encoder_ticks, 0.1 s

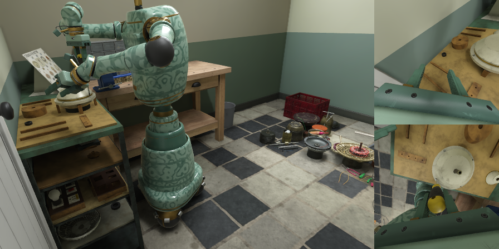R joints 99 12 -74 107 143 -133 -68, 387 2 1074, 3 1 -100, 53 -85 1, 32. L joints 80 70 -89 125 39 -31 -150, 525 192 994, 71 -53 -47, -71 -58 -41, 56. Torso joints 311. Base. Camera 487 1223 1237, -42 -80 -42, -87 49 -5
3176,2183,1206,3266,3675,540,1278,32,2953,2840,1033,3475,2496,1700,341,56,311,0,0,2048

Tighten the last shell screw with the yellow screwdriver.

3148,2177,1235,3265,3691,497,977,0,2952,2840,1034,3475,2494,1701,341,56,312,0,0,2048
